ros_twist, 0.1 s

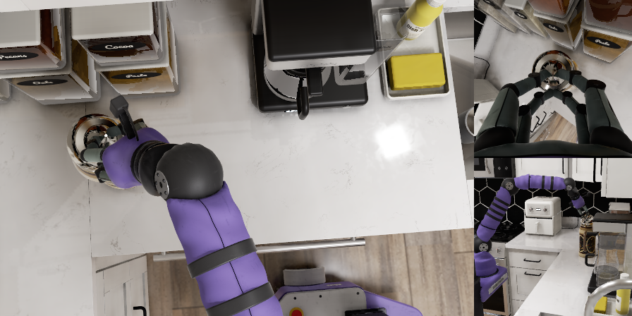R 424 -535 292, 54 -29 -79, -80 -48 -36, 12, tips 18 -13 146, 18 15 146, -18 5 146, -18 -5 146. Camera 243 -405 1062, -2 -13 -99, -100 8 1

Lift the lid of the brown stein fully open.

twist: {linear: {x: -0.032, y: -0.007, z: 0.012}, angular: {x: 0.02, y: -0.38, z: 0.06}}
gripper: {position: 0.000}
thumb: {thumb_x: 0.000, thumb_y: 0.000, thumb_z: 0.000}
index: {index_x: 0.000, index_y: 0.000, index_z: 0.000}
middle: {middle_x: 0.000, middle_y: 0.000, middle_z: 0.000}
ring: {ring_x: 0.000, ring_y: 0.000, ring_z: 0.000}
